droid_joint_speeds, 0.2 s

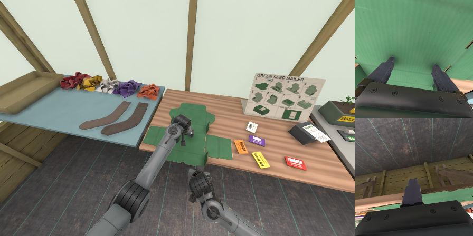R joints 23 25 -60 114 32 -92 37, 482 -91 -11, 54 -8 -84, 15 99 0, 0. L joints 48 -13 -21 50 -9 -79 25, 703 -9 19, 35 -5 -94, 15 99 0, 94. Torso joints 319. Base. Camera 240 5 672, 68 4 -74, 6 -100 0

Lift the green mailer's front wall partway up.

[0.10, -0.07, 0.14, 0.04, -0.04, -0.20, -0.09, 0.99, 0.00, 0.00, 0.01, -0.01, 0.00, 0.00, 0.00, 0.00, -0.002, 0.000, 0.000, 0.00]
